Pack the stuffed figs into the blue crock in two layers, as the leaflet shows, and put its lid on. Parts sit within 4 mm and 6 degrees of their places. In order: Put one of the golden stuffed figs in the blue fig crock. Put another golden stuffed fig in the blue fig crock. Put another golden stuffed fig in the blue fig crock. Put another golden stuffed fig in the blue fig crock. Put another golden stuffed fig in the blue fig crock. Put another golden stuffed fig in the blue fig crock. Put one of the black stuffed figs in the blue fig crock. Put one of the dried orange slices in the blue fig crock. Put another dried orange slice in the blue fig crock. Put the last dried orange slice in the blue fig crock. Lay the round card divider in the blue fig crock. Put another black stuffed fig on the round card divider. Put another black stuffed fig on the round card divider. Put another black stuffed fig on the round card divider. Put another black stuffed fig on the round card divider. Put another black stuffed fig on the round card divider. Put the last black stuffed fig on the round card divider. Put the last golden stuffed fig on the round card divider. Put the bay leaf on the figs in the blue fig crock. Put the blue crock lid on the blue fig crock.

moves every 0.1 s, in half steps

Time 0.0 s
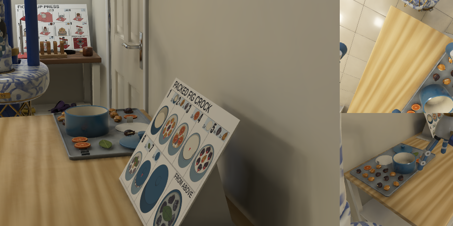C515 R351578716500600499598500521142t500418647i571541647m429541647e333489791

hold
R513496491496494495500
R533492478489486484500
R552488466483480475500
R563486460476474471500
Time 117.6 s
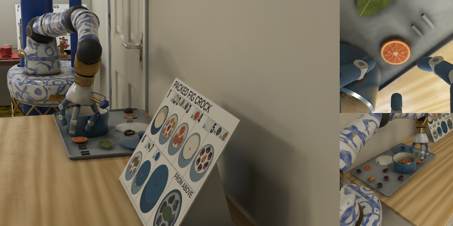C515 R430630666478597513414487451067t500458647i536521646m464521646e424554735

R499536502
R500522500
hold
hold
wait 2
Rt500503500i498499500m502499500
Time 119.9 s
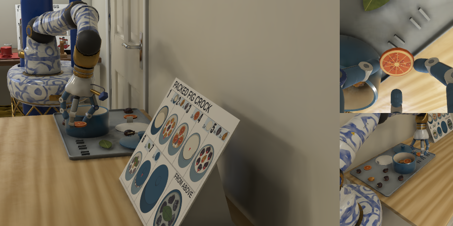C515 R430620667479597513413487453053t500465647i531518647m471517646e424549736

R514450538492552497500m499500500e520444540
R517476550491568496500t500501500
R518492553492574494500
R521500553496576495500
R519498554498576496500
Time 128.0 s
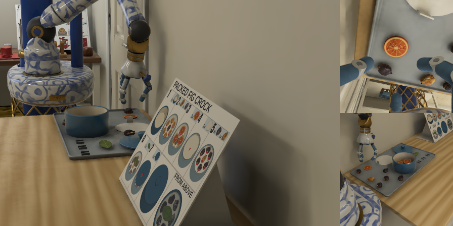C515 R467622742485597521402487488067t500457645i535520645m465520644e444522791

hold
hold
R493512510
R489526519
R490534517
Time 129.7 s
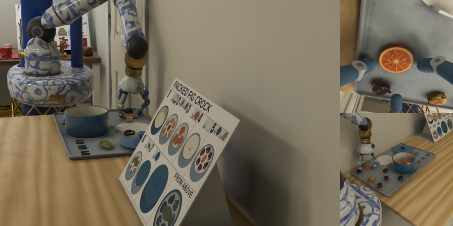C515 R465637745485597521402487488062t500461642i534519641m466520642e447527790

R498508499t500505494i496498494m504498494
R498508499i496498495m504498494
hold
R500502500t500501498m501499498
Rt500502500i499499500m501499500
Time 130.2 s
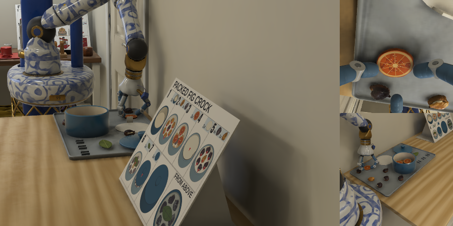C515 R465639745485597521402487488051t500466636i528517634m472517634e448528790

Rt500501501i496497498m504497498
Rt500501499i501500500m499500500
Ri501501500m499501500
hold
R500496500
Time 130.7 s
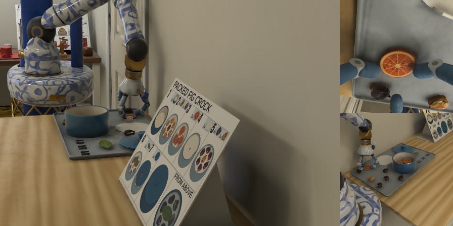C515 R465639745485597521402487488049t500467634i528516634m472516633e448528790

R500486500
R500470500
R500440500
R498416499e474460518
R496400492500496500500e470456517
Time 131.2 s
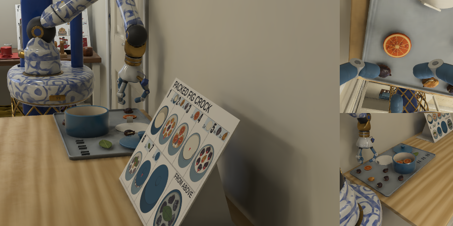C515 R465624745485597521402487488049t500467634i528517634m472517633e444522792

R492408477500488500500
R483442445500476497500
R477480421498466496500
R472498410498462496500
R471500411498462496500
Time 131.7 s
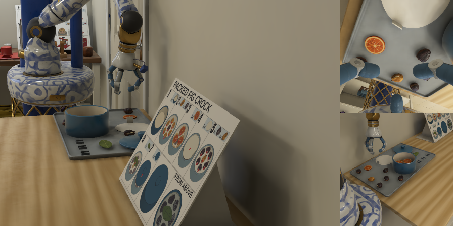C515 R459614727483597515408490463049t500467634i528517634m472517633e439518786

R470500410497462498500
R471500411497462498500
R471500411497462498500
R471500411497460498500
R471500411497460498500
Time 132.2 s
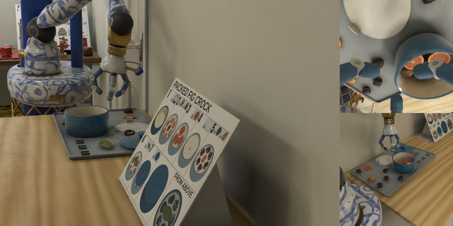C515 R451614703481598507427491433049t500467634i528517634m472517633e437522771

R471500411497462500500
R471498411497462500500e489530447
R471500411497462500500e487530448
R471500411497462500500e482532444
R471500411499462502500
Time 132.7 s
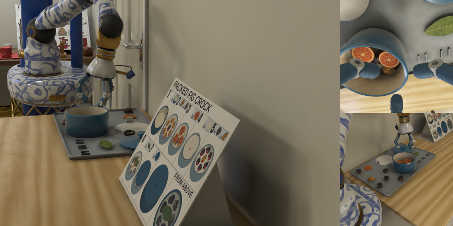C515 R444614679479598499455489411049t500467634i528517634m472517633e433530756

R471500411498460503500
R471500411498462503500
R470500410498462503500
R473506413498462503500
R476516422498466503500
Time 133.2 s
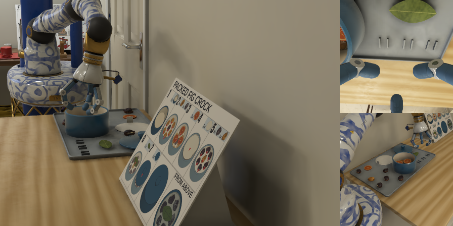C515 R436614655477597490489488401049t500467634i528517634m472517633e424543739

R479530437498472503500
R489546464
R497554488499496502500
R501554498
R500548500
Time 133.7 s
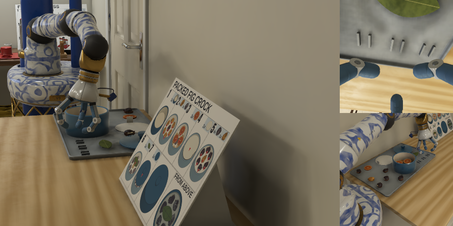C515 R434627649476596488498487401049t500467634i528517634m472517633e420556732

R500528500
hold
hold
hold
hold
R500468500t500497503i504502505m496502505
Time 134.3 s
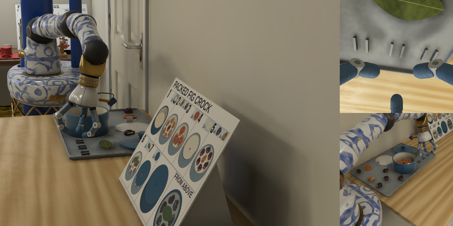C515 R434629649477596488498487401049t500467634i528517634m472517633e420558732

R502438504501498498500t500494506i505503506m495503506
R508426523501488498500i504502505m496502505
R517434545504476498500
R528458570505466496500
R531486585505458496500m500500501e532404578
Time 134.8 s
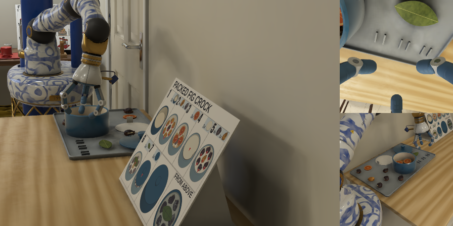C515 R437615655480597486510488401061t500462640i533519640m467519640e424538741

R534498595507452498500
R533500597507452498500
R533500597505452496500
R534500595505452496500
R534500595504452498500
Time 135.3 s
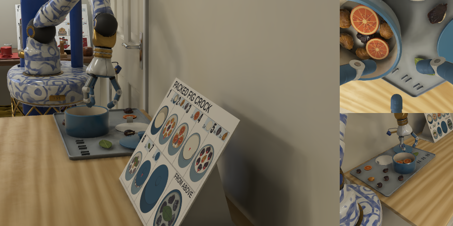C515 R447614682491598483555491417061t500461640i533519640m467519640e426517760

R534500592501452498500
R534498592501452498500
R533498594501452498500
R534500592500452497500
R535500593498452499500
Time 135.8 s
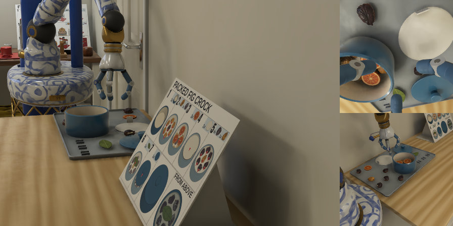C515 R457614707501598481585489449061t500461640i533519640m467519640e420505774

R534500592496452499500
R534500592496452499500
R534500595496452499500
R533502589496454499500
R528520576496462499500
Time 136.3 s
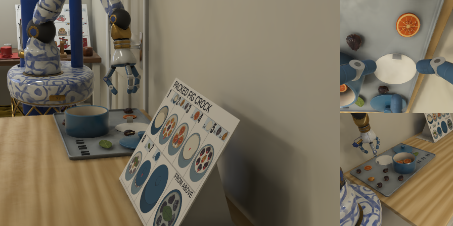C515 R466615732511597478599487491061t500461640i533519640m467519640e415498785

R520538557496470499500
R512550531
R503548510500496500500
R500532500
hold
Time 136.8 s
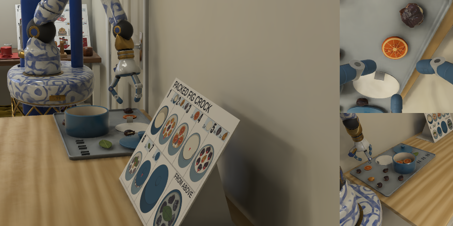C515 R469625739514597478599487505061t500461640i533519640m467519640e421502785

hold
hold
hold
R502520491
R504542485
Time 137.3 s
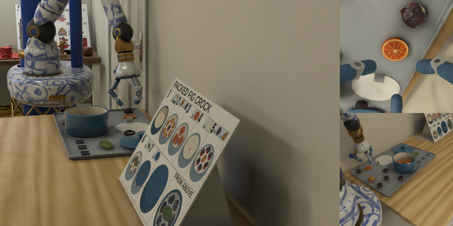C515 R469628738514597478599487505061t500461640i533519640m467519640e422502784

R504550485
R502544491
R500534497
R500524500
R500512500
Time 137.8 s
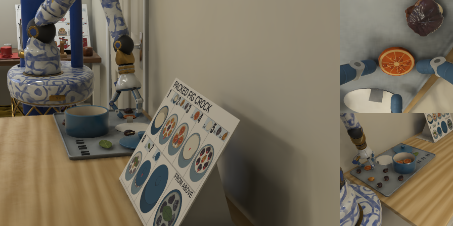C515 R470638737514597478599487505061t500462640i533519640m467519640e428509780

R500504500
hold
hold
R500506500t500504497i495497494m504497494
R500510500t500505494
Ri498499498m502498497
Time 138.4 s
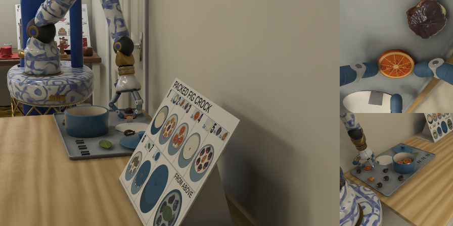C515 R470639737513597478599487505052t500466635i529517635m471517635e429510779

Rt500501501i498499501m502499501
Rt500502502i496497501m504498501
hold
Rt500503499i496497498m503498499
R500502500i496496497m502499498
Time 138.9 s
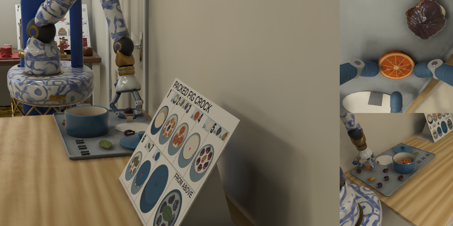C515 R470639737514597478599487505048t500466636i528518636m474515636e429510779

hold
Ri498496498
R500498500t500502499i499497499m498501500
R500492500t500501500i501497500m497502501
R500482500i501498500
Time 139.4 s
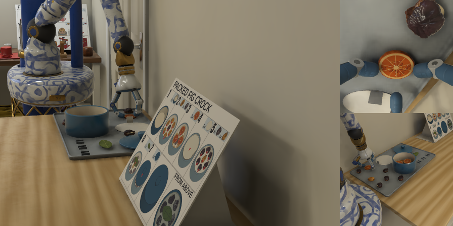C515 R470639737514597478599487505049t500466636i528517636m474515635e429509779

R500472500t500501500m497502501
R500466500t500503499i497498499m501499500e484482515
R500476500m502499500e490488513
Rt500504497i495496497m504498498e496496505
hold
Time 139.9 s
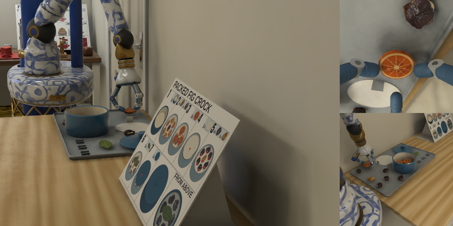C515 R470633737514597478599487505048t500467635i528518636m475515634e426506782

hold
R500466500t500502499i499497498m499501500
R500434497i500497499m497501500
R494414485500504500500t500501500m497502501
R488416466502508501500i500498500
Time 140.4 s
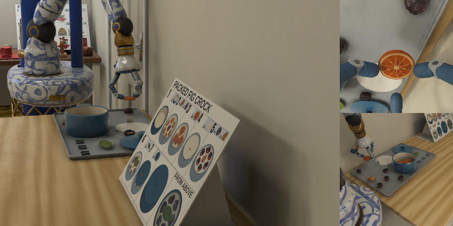C515 R469619735514597478599487503049t500466635i529517635m473515634e419501785

R480444440502518501500i500499500m498501501
R471476419502524501500t500503499i498498499m500499500
R468496409503528502500i497498498m502499499
R466500408502528501500t500504498i495497498m503498499
R465502409500528500500
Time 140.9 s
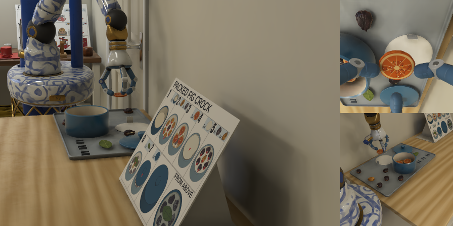C515 R461614713507597478597488480048t500467635i528518635m475515634e416501777

R465500407500528500500i496496498m501499499e515524459
R466500408500528500500t500502499i498496499e515528459
R467500411500528500500i499496499m499501500e512530457
R465500409500528500500t500501499i499497499m498502501
R465500407499528502500
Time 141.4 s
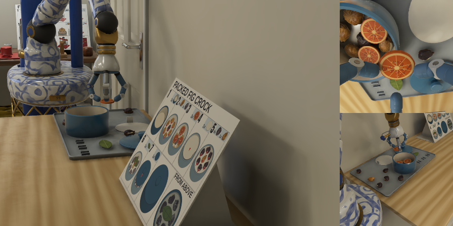C515 R451614688501597478589489455049t500467634i529518635m474515634e419509765

R466500408497526500500i499498499m498501501
R468500409497526500500t500501500
R465500409497528500500m499500500
R466500408497528500500t500502499i498497498m501500499
R466500408496528499500t500503499i497497499m501499499
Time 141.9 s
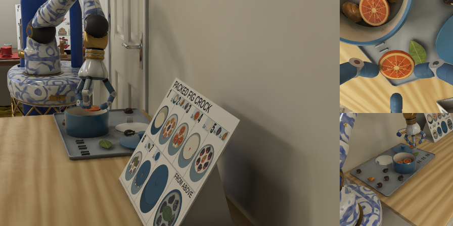C515 R442614663495597477575489435049t500466635i529517634m473516634e421522750

R467502411496526499500m502499499
R471514419496524499500m501499500
R476528432497520500500t500502499i498497499
R485542459497512500500m499501500
R494554485i499498499m498501500
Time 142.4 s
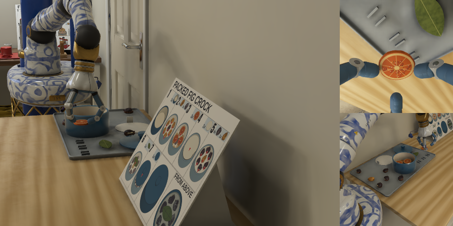C515 R436621647490597477562488423049t500467635i529518635m474515634e418539737

R500554500t500501499
R500550500
R500530500
R502510501
hold
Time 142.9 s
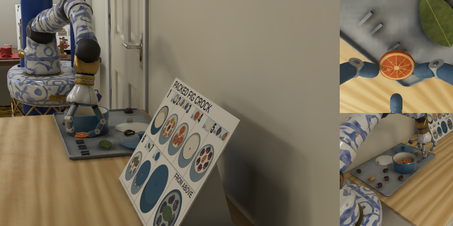C515 R436630647490597476563487423050t500466634i529518635m473516634e419544735

hold
R500518500
R499534502
R499536502
R500526500
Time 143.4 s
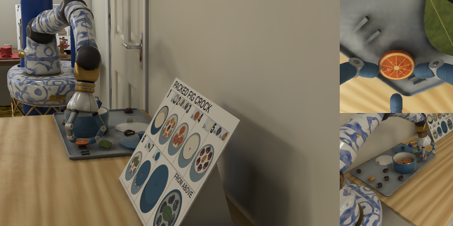C515 R436636647490597476563487423050t500466634i529518635m473516634e420546735

R500514500
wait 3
Rt500501500i499499500
Rt500501500i499500500
Rt500499501i501501501m499501501
Rt500498501i502501502m498501502
Rt500497503i503501504m497502504
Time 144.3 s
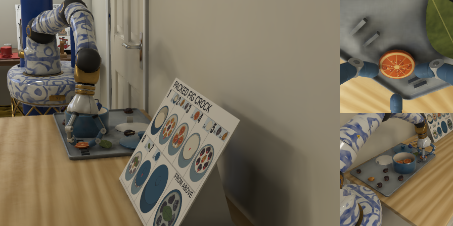C515 R436637647490597476563487423052t500466635i529518636m472516634e420547734

Rt500497504i503501504m496502505
Rm497502504
Ri501500501m498501502
hold
hold
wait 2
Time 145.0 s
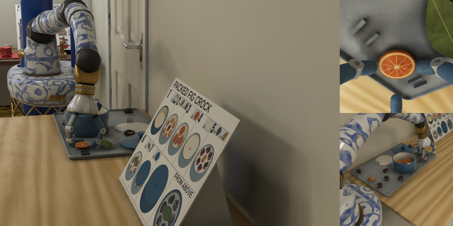C515 R436637647490597476563487423059t500463639i533519639m467519639e420547734

R500488500
R500466500
R499446502
R499432502
R500444500
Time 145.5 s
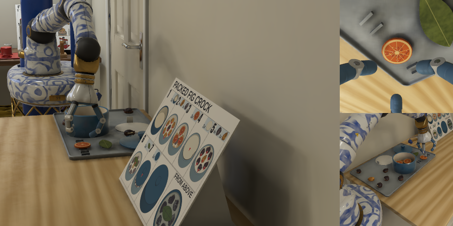C515 R436627647491597476563487423059t500463639i533519639m467519639e419542736

R500472500
R500494500
hold
hold
Rt500497502i502501502m498501502
Rt500487507i511506506m489506506
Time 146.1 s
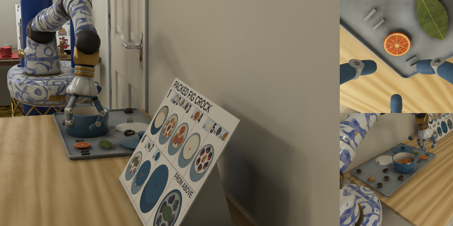C515 R436623647490597476563487423063t500461641i534520641m466520641e418540736

Rt500472509i524513509m476514509
Rt500464505i532518505m468519505
Rt500471501i523513502
Ri516509498m484509498
Rt500492498
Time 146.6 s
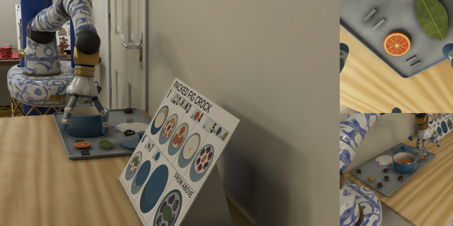C515 R436623647490597476563487423142t500419647i569540647m431540647e418540736

Rt500497499
Rt500499500
Rt500511500i495497500m505497500
Rt500513500i490494500m510494500
Rt500511500i490494500m510494500
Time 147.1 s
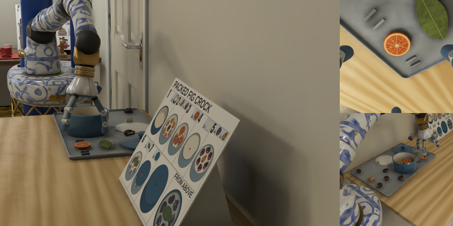C515 R436623647490597476563487423129t500429647i563536647m436536647e418540736

Rt500507499i491495499m509495499
Rt500506500i491495500m509495500
Rt500505500i490495500m510495500
Rt500505500i490494500m510494500
Rt500507500i490494500m510494500
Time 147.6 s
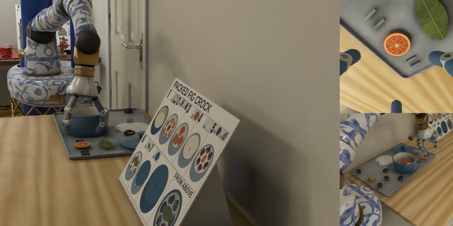C515 R436623647490597476563487423101t500438647i549528647m451528647e418540736

Rt500508500i490494500m510494500
Rt500508500i490494500m510494500
Rt500508500i496498500m504498500
Rt500508500i496498500m504498500
Rt500508500i497498500m504498500
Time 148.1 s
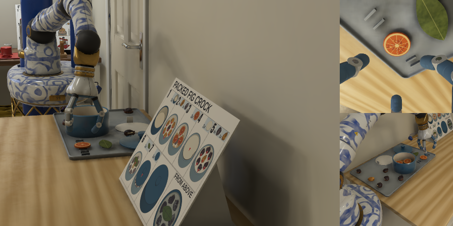C515 R436623647490597476563487423077t500451647i539523647m461523647e418540736

Rt500501500i499499500m501499500
Rt500503499i493496499m506496499
Rt500502500i499499500m501499500
Rt500505500
Rt500502500i499499500m502499500
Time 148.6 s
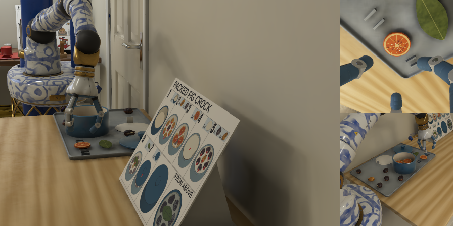C515 R436623647490597476563487423069t500456647i536520647m464521647e418540736

Rt500505500i493496499m507496499
Rt500502500i501501500m499501500
R502498501e508502503
hold
R500500503
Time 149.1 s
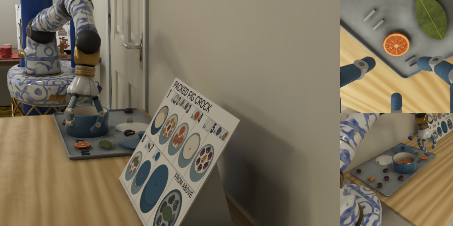C515 R437623647490597476563487423067t500458647i536521647m464521647e419540737

R499500502
hold
R502498501
hold
R500500503
hold
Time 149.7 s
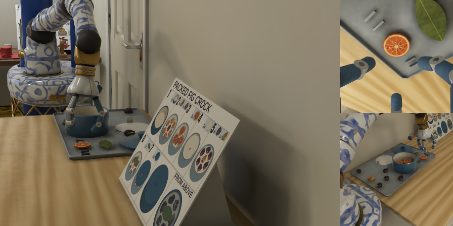C515 R437623647490597476563487423068t500458647i537521647m463521647e420540737

hold
hold
R502498501
hold
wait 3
R497516498
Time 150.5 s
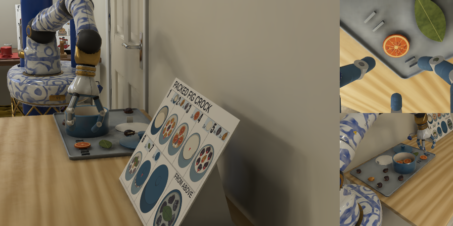C515 R437623648490597476563487423068t500458647i537521647m463521647e420540737

R495534494
R498544493
R498544496
R498538499
R500532500
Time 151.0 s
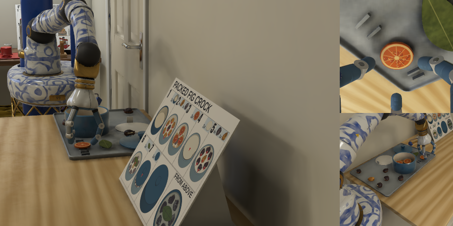C515 R436633647490597476563487423068t500458647i537521647m463521647e420546735

R500516500
hold
hold
hold
Rt500503500i498499500m502499500
Rt500505500i496498500m504497500
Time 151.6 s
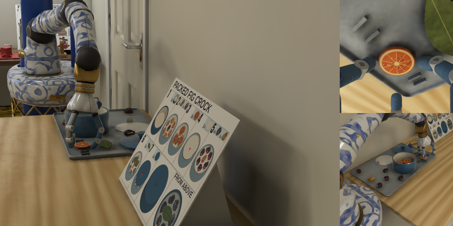C515 R436636647490597476563487423066t500460647i536521647m464521647e420547735

Rt500505500
Rt500504500i496497500m504498500
R500500500i497498499m503498499
Rt500505499i494496499m506497499
Rm506497499
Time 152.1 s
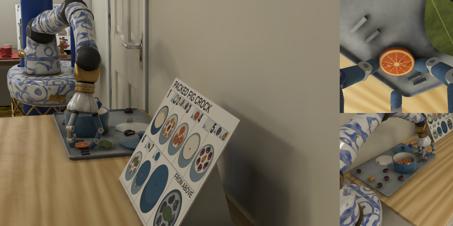C515 R436636647490597476563487423054t500465647i531518646m471517646e420547735

Rt500505499i494496499
Rt500505499m503498499
Rt500504499i497496499m501500500
Rt500503499i499496499m499501500
R500496500t500502500i500497500m498501501
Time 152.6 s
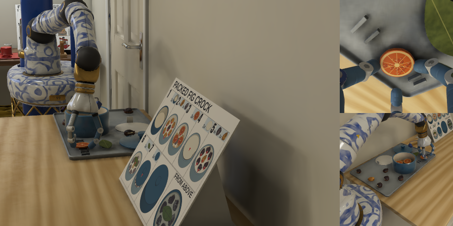C515 R436636647490597476563487423051t500466646i530518646m473516645e420547735

R500476500t500501500m497501501
R500450500
R502420501i499498500
R500406507500506500500m499501500
R493422527502524497500t500501500
